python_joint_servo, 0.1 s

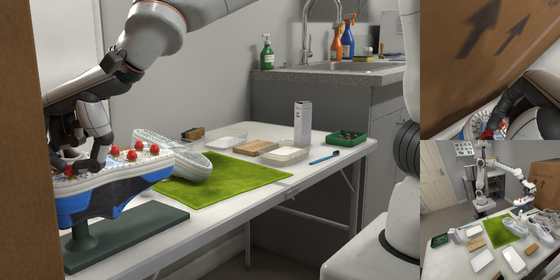R joints -49 6 107 -40 34 35, 506 446 857, 11 6 -99, 88 45 12, 2, tips 24 50 154, 26 82 157, 9 64 89, -14 61 80, -31 59 72. Torso joints 282. Base. Camera -112 767 1072, 66 -71 -24, -74 -67 -3
arm.servo_j([-0.849, 0.097, 1.864, -0.699, 0.592, 0.616])
arm.gripper.move(0.002)
arm.move_thumb(0.024, 0.050, 0.154)
arm.move_index(0.026, 0.082, 0.157)
arm.move_middle(0.009, 0.064, 0.089)
arm.move_ring(-0.014, 0.061, 0.080)
arm.move_little(-0.031, 0.059, 0.072)
torso.move(0.282)
base.move(0.000, 0.000, 0.000)

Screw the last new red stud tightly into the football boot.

arm.servo_j([-0.851, 0.098, 1.862, -0.702, 0.598, 0.613])
arm.gripper.move(0.000)
arm.move_thumb(0.025, 0.056, 0.152)
arm.move_index(0.027, 0.074, 0.153)
arm.move_middle(0.009, 0.064, 0.090)
